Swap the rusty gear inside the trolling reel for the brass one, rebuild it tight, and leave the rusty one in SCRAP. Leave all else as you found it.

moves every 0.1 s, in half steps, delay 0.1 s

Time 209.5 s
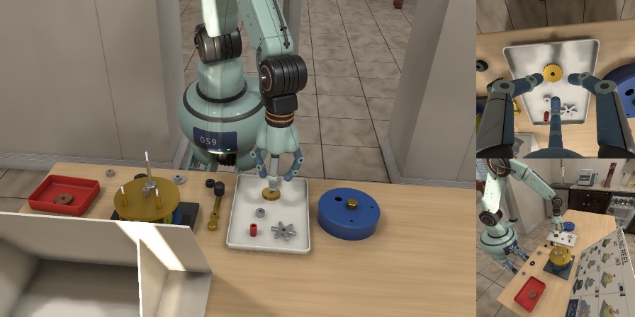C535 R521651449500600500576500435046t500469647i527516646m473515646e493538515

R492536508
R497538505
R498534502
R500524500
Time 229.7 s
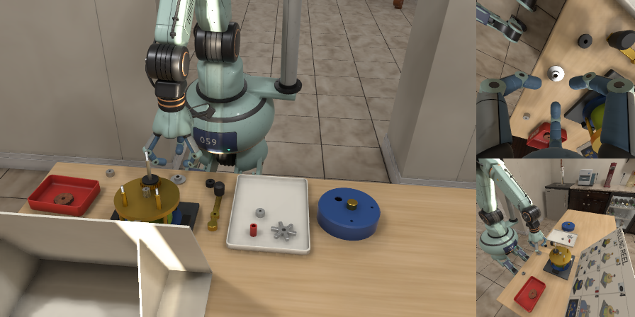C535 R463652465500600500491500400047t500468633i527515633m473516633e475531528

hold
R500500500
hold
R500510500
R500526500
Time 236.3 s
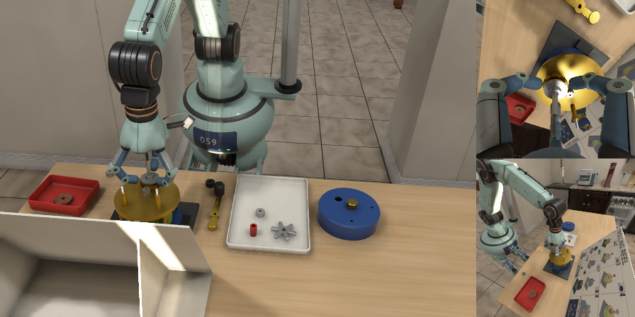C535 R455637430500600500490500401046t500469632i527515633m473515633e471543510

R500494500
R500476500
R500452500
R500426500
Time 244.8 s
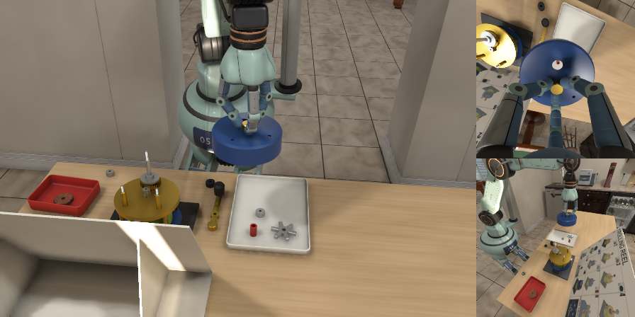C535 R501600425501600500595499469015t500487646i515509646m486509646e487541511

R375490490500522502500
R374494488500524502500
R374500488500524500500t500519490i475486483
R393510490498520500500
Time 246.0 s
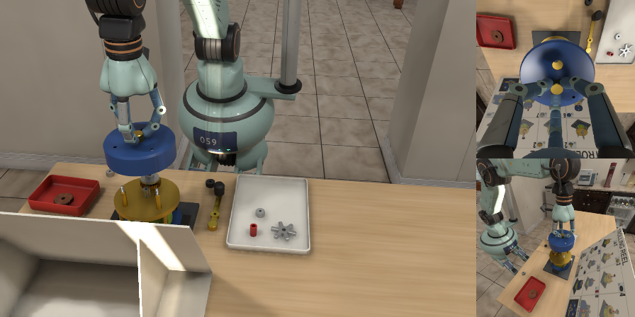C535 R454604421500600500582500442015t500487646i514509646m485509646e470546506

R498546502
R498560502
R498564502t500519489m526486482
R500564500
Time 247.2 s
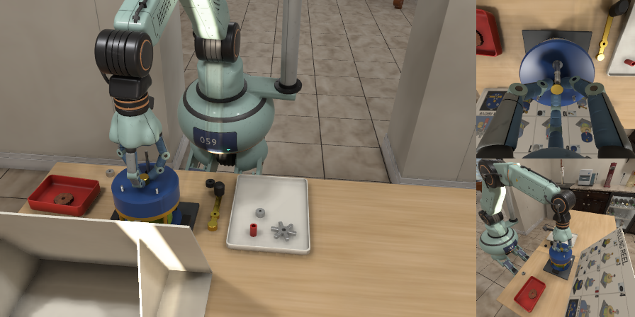C535 R454629421500600500582500443015t500487646i515509646m486509646e470548505

Rt500510496i486493493m514492493
Rt500499500i499500500m501500500
Rt500498500i502501500m498501500
Rt500496500i503502500m497502500
Rt500490500i508504500m493504500
Rt500489500i509505500m492504500
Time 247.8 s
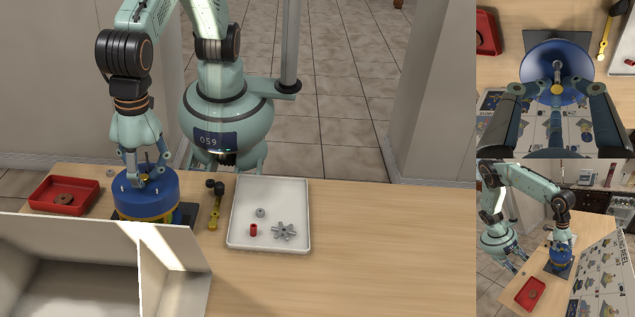C535 R454629421500600500582500443022t500483646i517510646m483511646e470548505

Rt500493500i504502500m496502500
hold
R500484500
R500456500
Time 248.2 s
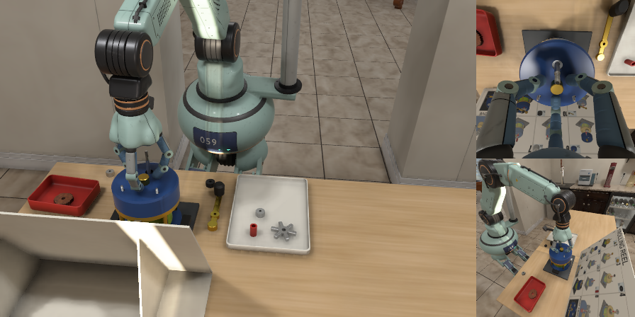C535 R454629421500600500582500443036t500474647i523513646m478513646e470548505

R500428500
R500408500
R491412512500498500500
R475442534500494500500
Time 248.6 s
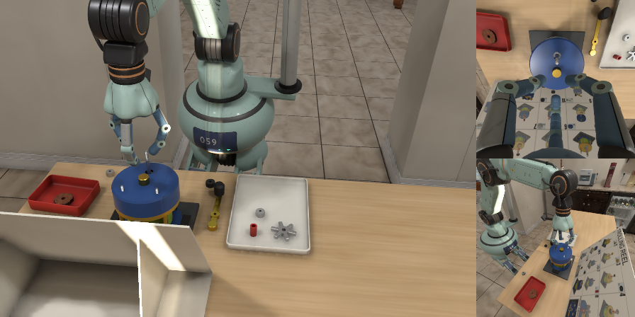C535 R454614421500600500582500443036t500474647i522513646m478513646e470546507

R457468561500490500500
R438490588502484500500
R426508605502482500500
R424522608500482500500
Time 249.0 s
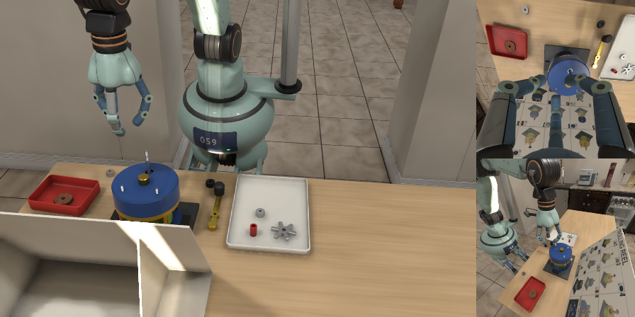C535 R443606437501600500587499451036t500474647i522513646m478513646e469537517

R429540602500482502500
R434560597502482502500
R443580583502482500500
R452598566502482500500
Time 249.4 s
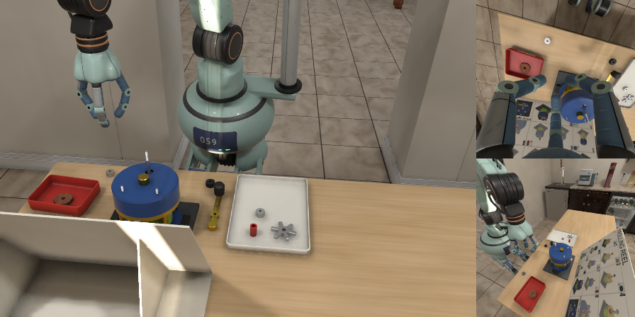C535 R427617459501600500593499463036t500474647i522513646m478513646e468530531

R464610549500482502500
R477620534500482502500
R488608519500484502500
R496582509500486502500
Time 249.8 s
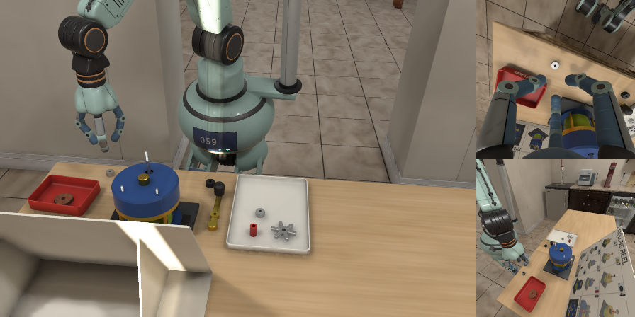C535 R420642469501600500597499476036t500474647i522513646m478513646e464532529

R498550502500490500500
R500520500
hold
hold
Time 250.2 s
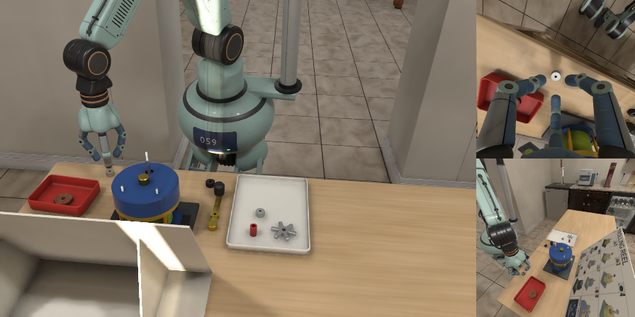C535 R420651470501600500598499482036t500474647i522513646m478513646e460535525

hold
hold
R500518500
R500536498
R500540498
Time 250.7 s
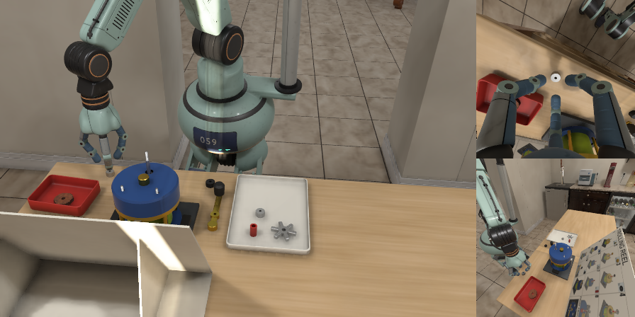C535 R420654470500600500598500482036t500474647i522513646m478513646e460535524

R500536500
R500526500
R500518500
R500510500
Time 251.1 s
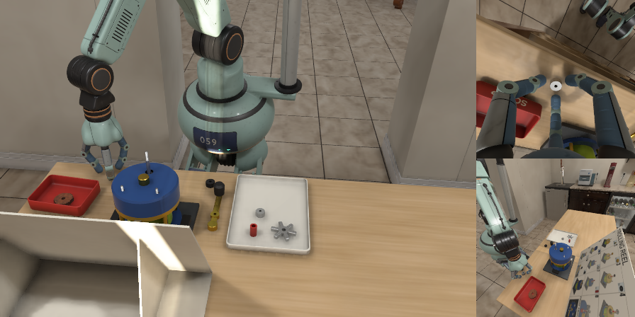C535 R420661469500600500598500482036t500474647i522513646m478513646e457538520

hold
hold
Rt500505500i497498500m503498500
hold
Rt500505500i497498500m503498500
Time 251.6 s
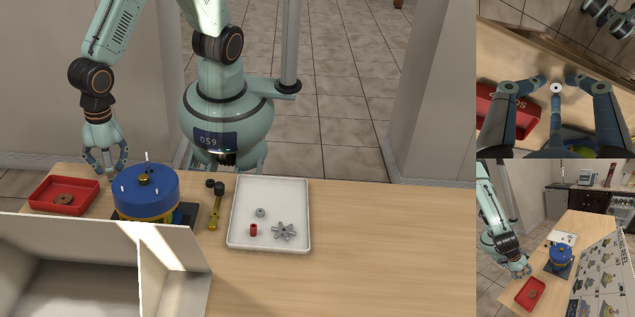C535 R420662469500600500598500482036t500474647i522513646m478513646e457539520

Rt500505500i497498500m504498500
Rt500505500i497498500m503498500
Rt500505500i497498500m504498500
Rt500505500i496498500m504498500
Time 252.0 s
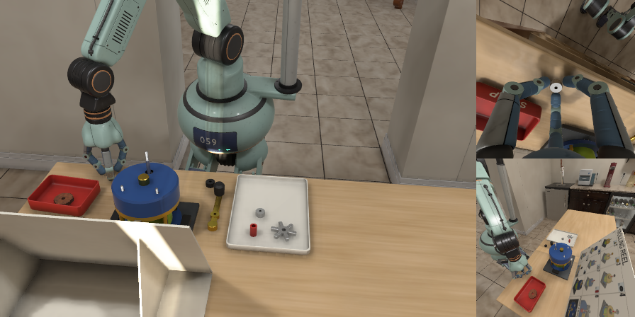C535 R420661469500600500598500482025t500481647i519511646m482511646e457539520

Rt500505500m504498500
Rt500505500i496498500m504497500
Rt500502499i497498499m502498499
Rt500506497i492495496m508495496
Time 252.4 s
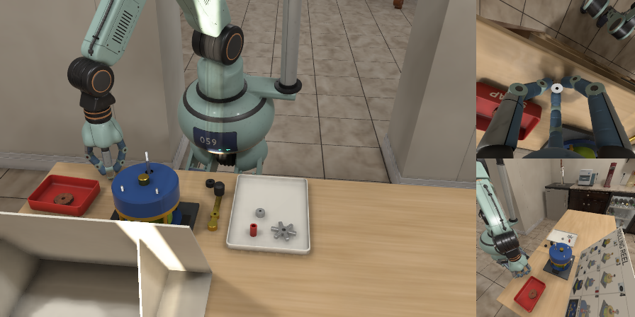C535 R420661469500600500598500482017t500486647i516509647m485509647e457539520

Rt500510494i487492492m513492492
R500494500i487492492
R500480500i487493493
R500460500
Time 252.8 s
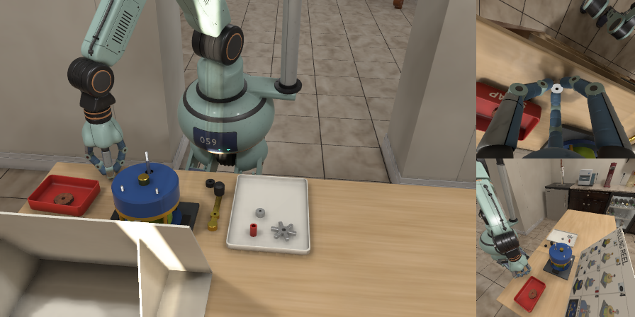C535 R420661469500600500598500482015t500487646i515508646m486508646e457539520

R500440500
R503416495500492500500
R507392486500478500500
R515384468502462500500
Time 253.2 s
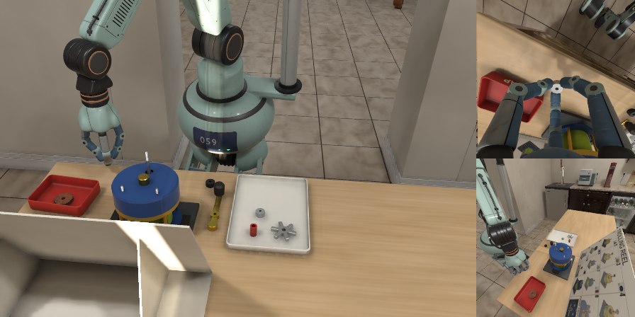C535 R420651469500600500598500483015t500487646i515508646m486508646e461534526

R524392445502448500500
R533410421502438500500
R543430402500432500500
R551450390500432500500
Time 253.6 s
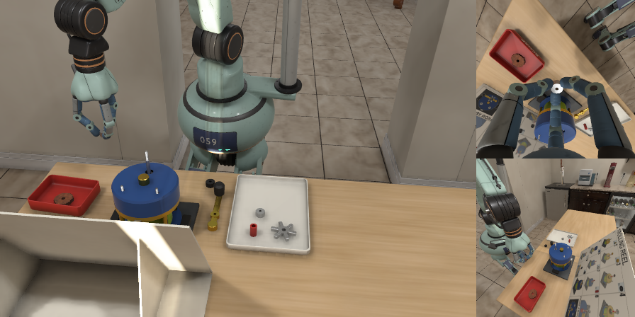C535 R425625458500600500598500521015t500487646i515508646m486508646e466532528

R553468383500432500500m513494493
R554482379500432498500
R554494379500434498500
R548510395500442498500
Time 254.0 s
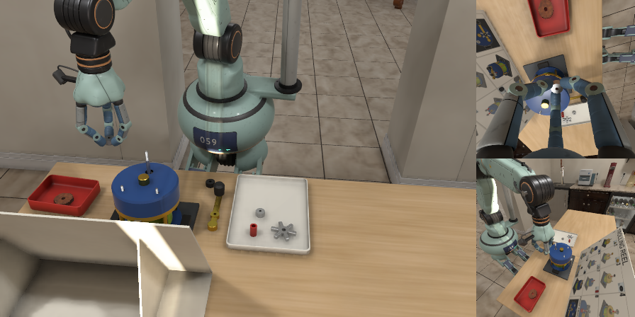C535 R437616433500600500574500567015t500487646i515508646m486508646e465541514

R539528419500452500500
R524538451498470500500
R510536479498486498500
R501524496
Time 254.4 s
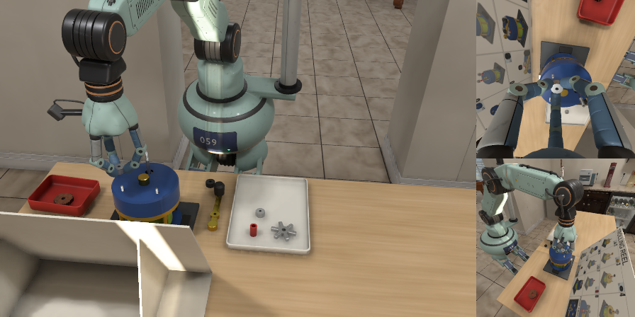C535 R445621415500600501547499588015t500487646i515508646m486508646e466554499

R498512500
hold
hold
R500502500
R500506500
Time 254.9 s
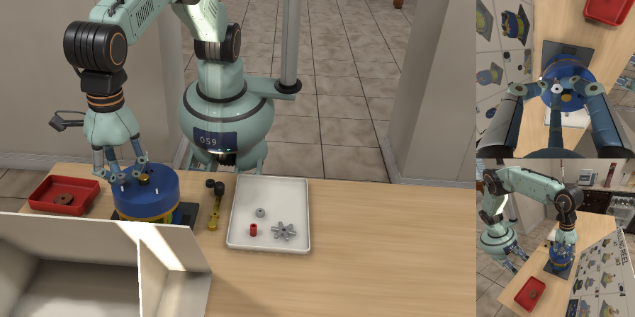C535 R445624415500600500545500589015t500487646i515508646m486508646e465555499

R500510498
R500510498
R500510500
R500510502
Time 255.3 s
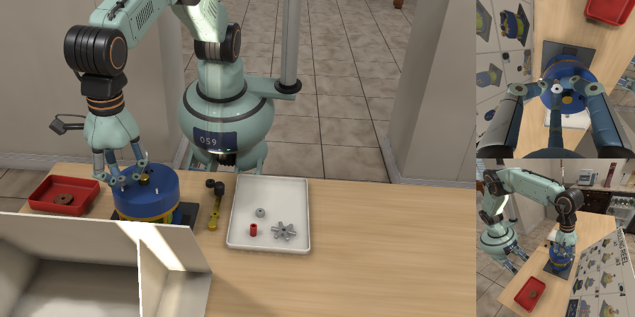C535 R445626415500600500545500589015t500487646i515508646m486508646e465555499

R500510500
R500512500
R500498500
hold
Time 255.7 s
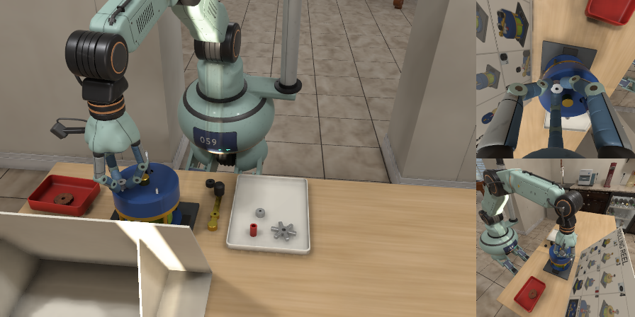C535 R445628415500600500545500589015t500487646i515508646m486508646e465555498

hold
hold
hold
Ri487495494m513494493
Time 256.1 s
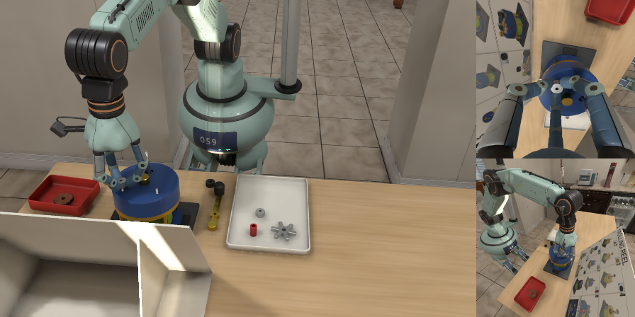C535 R445627415500600500545500589015t500487646i515508646m486508646e465555499

hold
R502502498
hold
R502500502
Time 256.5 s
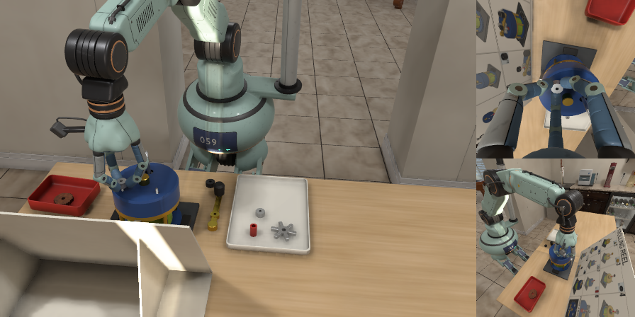C535 R445627414500600500545500589015t500487646i515508646m486508646e465555498

hold
R501500504
hold
R498500502
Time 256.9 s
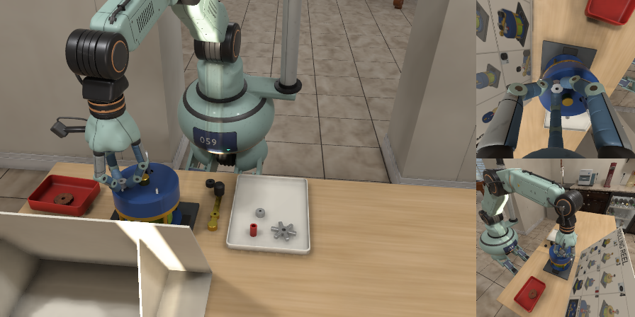C535 R445627415500600500545500589015t500487646i515508646m486508646e466555499

hold
R498500500
R498500498
R500500498
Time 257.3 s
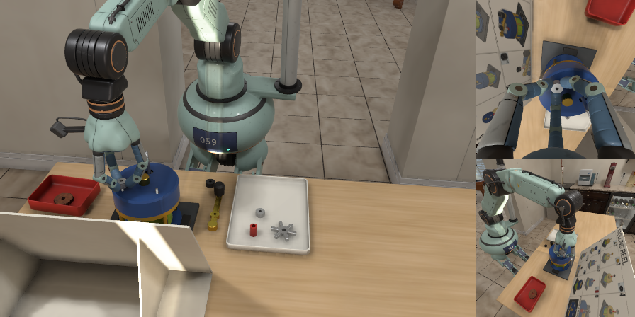C535 R445627415500600500545500589015t500487646i515508646m486508646e465555499

R502500498
hold
R502500500
R500500502
Ri486494493m514495493
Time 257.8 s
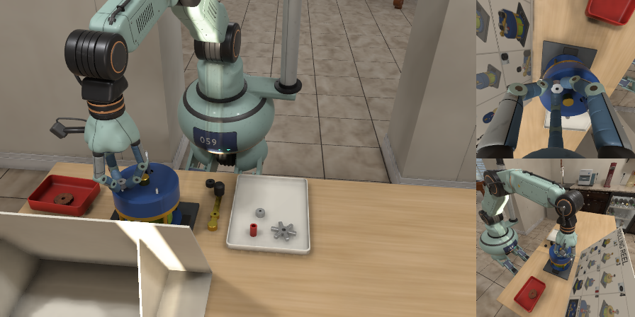C535 R445627414500600500545500589015t500487646i515509646m486508646e465556498

hold
hold
hold
R500504500
